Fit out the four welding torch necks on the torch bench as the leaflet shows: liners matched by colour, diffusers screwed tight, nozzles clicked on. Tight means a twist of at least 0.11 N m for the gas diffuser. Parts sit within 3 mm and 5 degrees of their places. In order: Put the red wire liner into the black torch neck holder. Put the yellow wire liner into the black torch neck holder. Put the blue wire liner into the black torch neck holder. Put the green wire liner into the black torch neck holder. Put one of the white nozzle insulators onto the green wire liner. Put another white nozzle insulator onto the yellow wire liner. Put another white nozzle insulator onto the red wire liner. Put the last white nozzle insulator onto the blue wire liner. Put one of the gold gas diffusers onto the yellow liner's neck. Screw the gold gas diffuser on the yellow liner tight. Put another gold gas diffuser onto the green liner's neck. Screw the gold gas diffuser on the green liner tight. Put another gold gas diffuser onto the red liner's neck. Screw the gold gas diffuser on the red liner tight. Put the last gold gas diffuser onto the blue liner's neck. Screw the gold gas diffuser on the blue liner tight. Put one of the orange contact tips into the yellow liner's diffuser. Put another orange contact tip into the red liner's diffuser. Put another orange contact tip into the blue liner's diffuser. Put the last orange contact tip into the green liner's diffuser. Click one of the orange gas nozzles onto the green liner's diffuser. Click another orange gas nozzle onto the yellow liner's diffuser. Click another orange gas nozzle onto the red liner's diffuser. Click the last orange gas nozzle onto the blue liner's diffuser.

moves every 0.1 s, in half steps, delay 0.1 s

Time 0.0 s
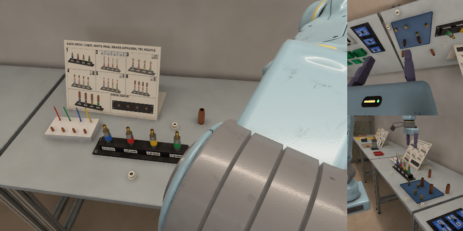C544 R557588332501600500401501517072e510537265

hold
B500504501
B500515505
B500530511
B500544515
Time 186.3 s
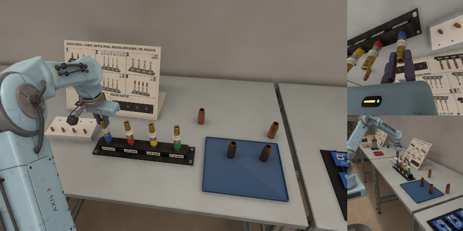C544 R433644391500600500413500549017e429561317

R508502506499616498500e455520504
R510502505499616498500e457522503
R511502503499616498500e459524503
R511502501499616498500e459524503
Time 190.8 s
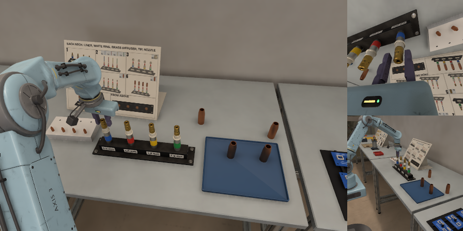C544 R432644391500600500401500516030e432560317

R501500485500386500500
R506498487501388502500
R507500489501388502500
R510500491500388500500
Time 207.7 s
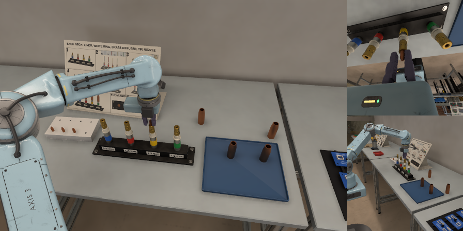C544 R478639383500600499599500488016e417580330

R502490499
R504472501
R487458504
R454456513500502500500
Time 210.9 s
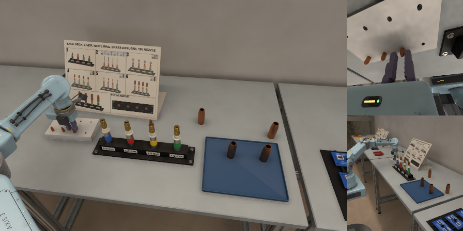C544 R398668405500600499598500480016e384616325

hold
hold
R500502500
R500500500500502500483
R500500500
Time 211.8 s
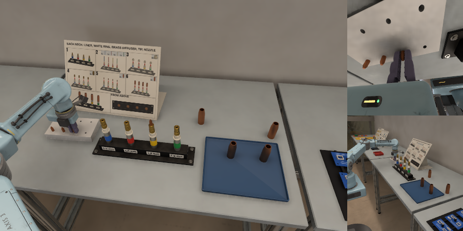C544 R397670405500600499598500480008e384618325

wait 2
R502482499
R506462498
R523442493
R543430489
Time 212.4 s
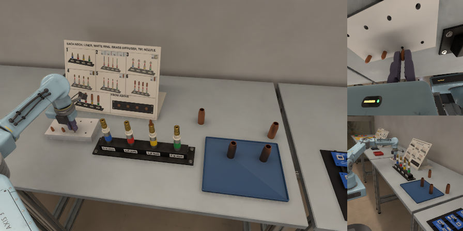C544 R399664404500600499598500480008e384615325

R558428484
R569428480
R573434479
R577436478
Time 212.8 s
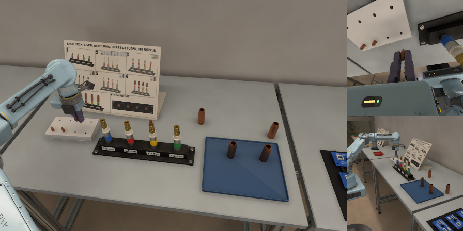C544 R412649401500600500598500480008e388603323

R576442476
R581442476
R583448476
R586452475
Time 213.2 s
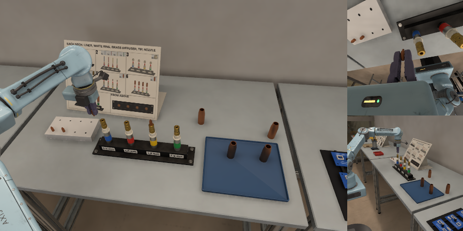C544 R429636396500600500598500479008e394590322

R588460474e536464501
R588470474
R584494475500500500500
R571518479
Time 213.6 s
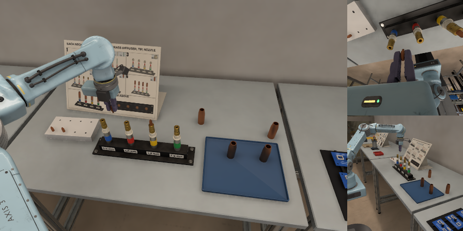C544 R451629389499600500598501480008e404580323

R548532487
R521530493
R507520496
R502506499
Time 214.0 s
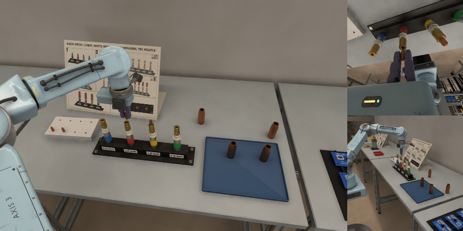C544 R457635387499600499598500480008e406581325

hold
hold
R495502497
R492504496
R495506497499500498500
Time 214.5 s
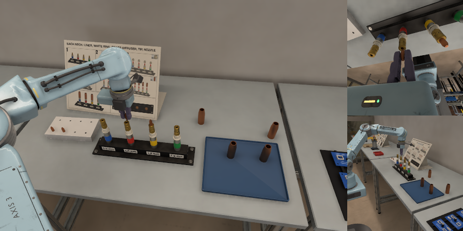C544 R457635387499600500598500480008e405582325

R498510501
R500512500
R500512500
R500512500
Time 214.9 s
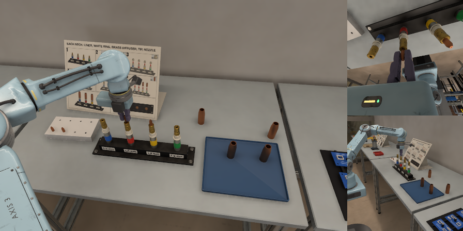C544 R457637387500600499598499480008e404583325

R500512500
hold
R500502500
hold
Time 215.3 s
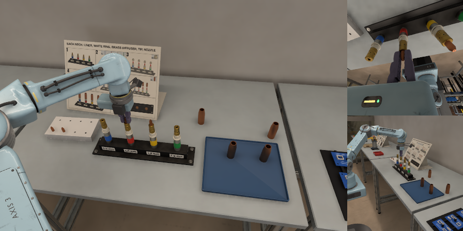C544 R457639387500600499598500480008e404584325

hold
R500502500500500500515
R500502500500500500508
hold
hold
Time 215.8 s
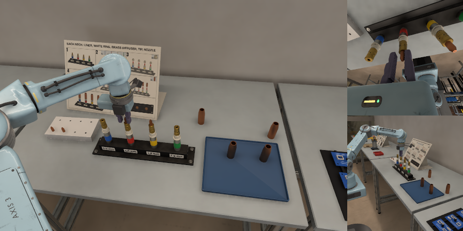C544 R457639387500600499598500480017e404584325

R500490500
R504474499
R489464504500494500500
R456466512500484500500
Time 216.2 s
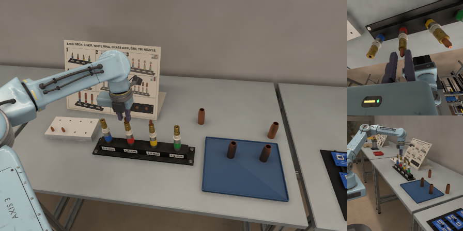C544 R457635387500600499598500480016e405582324

R424482520500478500500
R411502524500476500500
R405518526500478500500
R402526527500480500500
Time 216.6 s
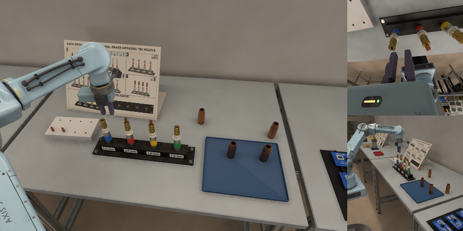C544 R441633391500600499600500496017e401581321

R403528527501480502500
R407532525501480502500e470536499
R407532525500482500500
R403536527500482500500
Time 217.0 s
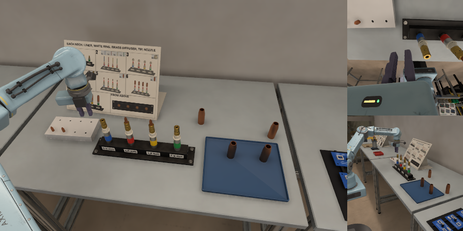C544 R420640396500600499599500511017e394587320

R405536526501480502500
R407538525501480502500
R409540525501482502500
R407542525502482499500
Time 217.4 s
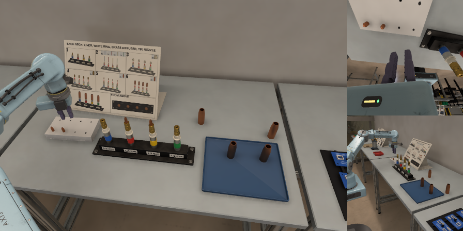C544 R399647402500600499597500525017e390596321

R411542524502480499500
R421542521501480502500
R435542519501482502500
R458532513501484502500
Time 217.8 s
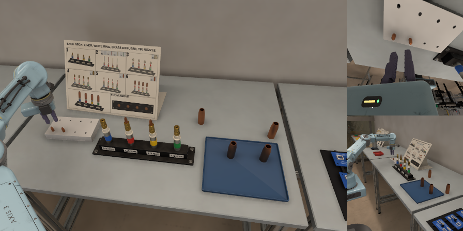C544 R380657407500600500592500539017e389606325

R477522507501490502500
R490508503500496500500
hold
hold
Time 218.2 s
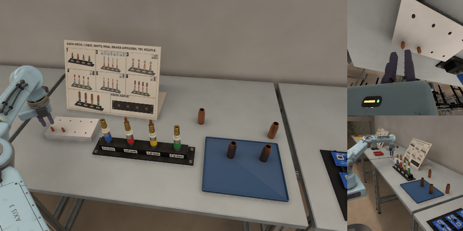C544 R375661408500600500589500545017e389611328

R503500501
hold
hold
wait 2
R503512501
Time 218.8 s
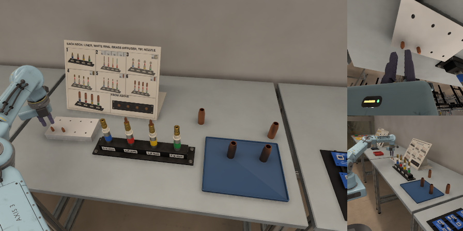C544 R376661408500600500589500545017e389611328

R502526499
R500534500
R497534499
R497528499e489522499
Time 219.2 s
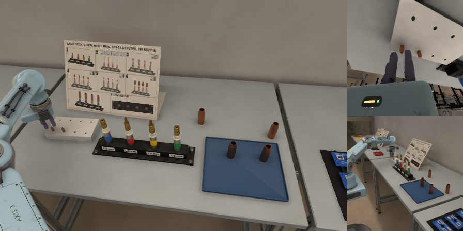C544 R376665408500600500589500545017e388613328

R497520499e491518499
R497510499
hold
hold
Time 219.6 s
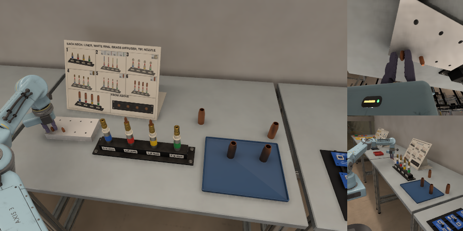C544 R375670408500600500589500545017e387616328

R500500500499500498483
hold
R500500500500500500500
hold
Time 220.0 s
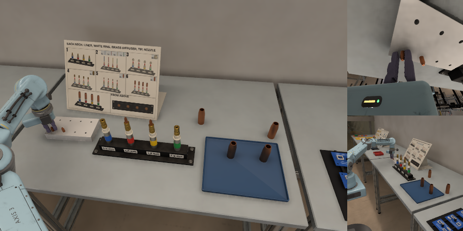C544 R375670408501600499589499545009e387617328

hold
hold
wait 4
R502482499
R510460497
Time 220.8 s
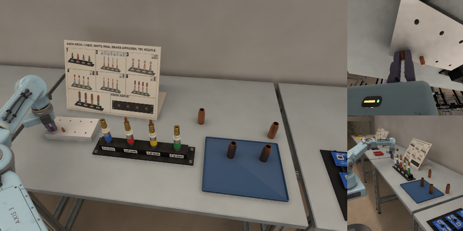C544 R375670408501600500589500545008e387616328

R536444488
R560440483
R575438478500502500500
R585440477
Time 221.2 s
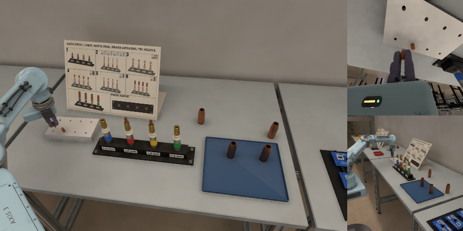C544 R382659406500600500589500545008e387607325

R588442474
R589446476
R591446475500502500500
R593448475e524450488
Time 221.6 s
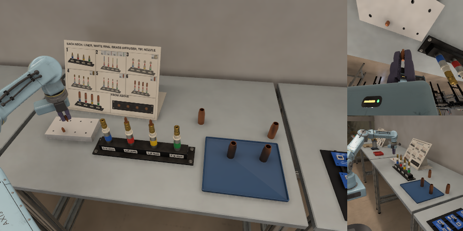C544 R401647401500600500590500544008e390593320

R593452475
R593458475499502498500
R593464475
R584474475500502500500
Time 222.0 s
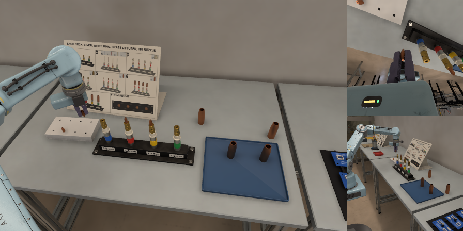C544 R421636395500600500590500543008e396582318

R565492481
R541508489
R518510496
R506504498500502500500
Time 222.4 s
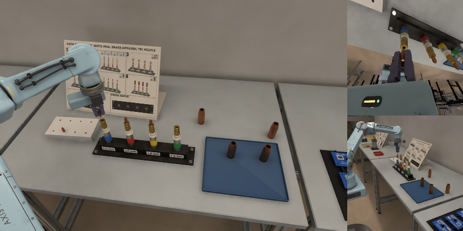C544 R436634391500600500591500542008e401577317

hold
hold
R497502499
R493504498
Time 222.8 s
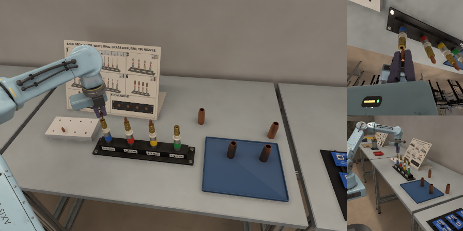C544 R436635391500600500591500542008e401577318

R496508499
R498510501
R500512500
R499512498
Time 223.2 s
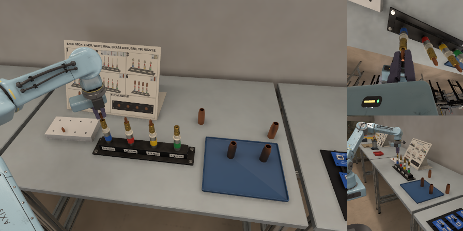C544 R435637391500600500591500541008e401578318

R500512500
R500512500
hold
R500502500
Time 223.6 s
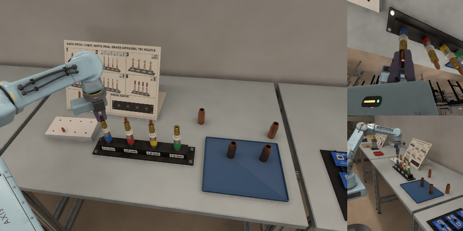C544 R436639391500600500591500542008e400579318

hold
hold
R500502500500500500514
R500502500500500500508
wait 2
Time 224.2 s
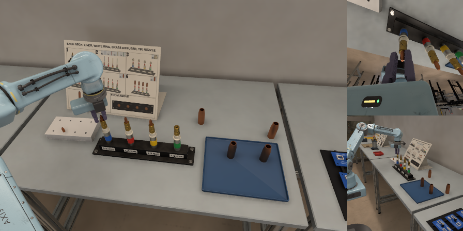C544 R435639391500600500591500542020e400579318

R501488502
R503470503
R486466509
R453474517
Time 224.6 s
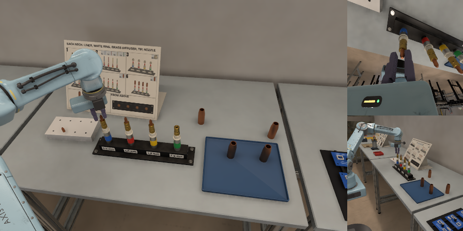C544 R436636391500600500591500542017e401578318

R422496525
R409524529
R407544532500502500500e464556513
R409552531e465562515
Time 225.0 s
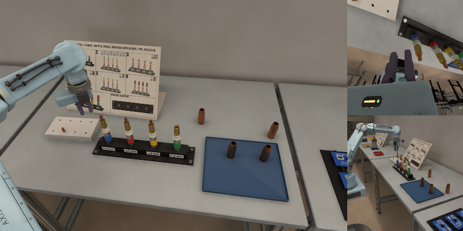C544 R421635396500600500591500542017e397582318

R411556530e469562516
R412558528
R418560526
R422562525501502502500
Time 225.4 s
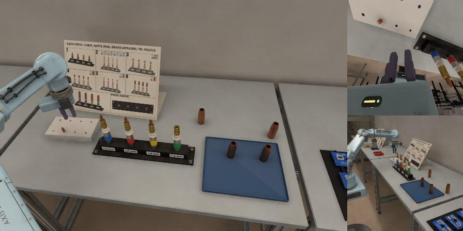C544 R402647402500600500591500540017e391595322

R440556521
R461544515
R482528508
hold
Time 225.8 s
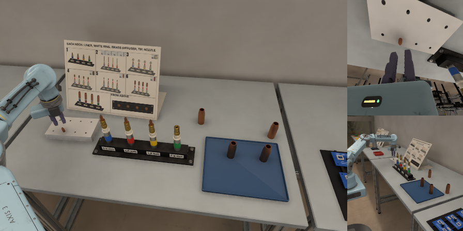C544 R388659407500600500592500540017e388606325

R498502501500500500500
hold
hold
R500512500
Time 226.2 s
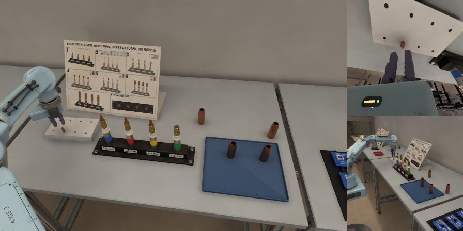C544 R387660407500600500592500540017e388608326

R500526500
R500534500
R499534498499500498500
R497528499
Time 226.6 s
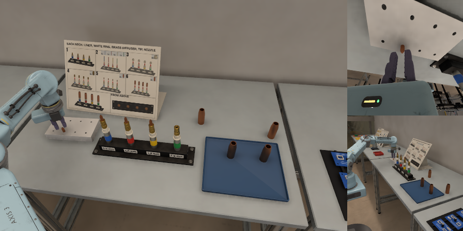C544 R387665407500600500592500540017e387610326

R496522499
R497510499
hold
R500500500
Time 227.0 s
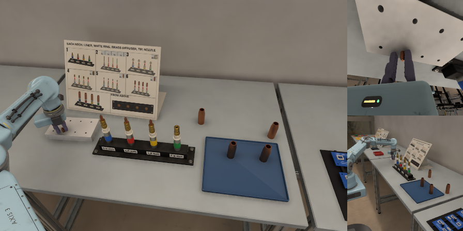C544 R386670407501600500592499540017e386612326

R500500500500500500483
hold
hold
hold
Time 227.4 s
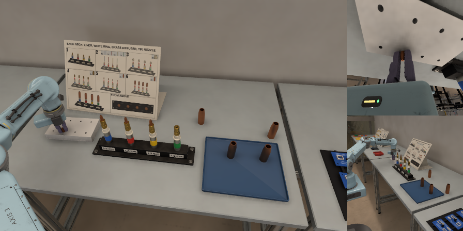C544 R386670407501600500592499540009e386612326

hold
hold
R502480499
R504456499
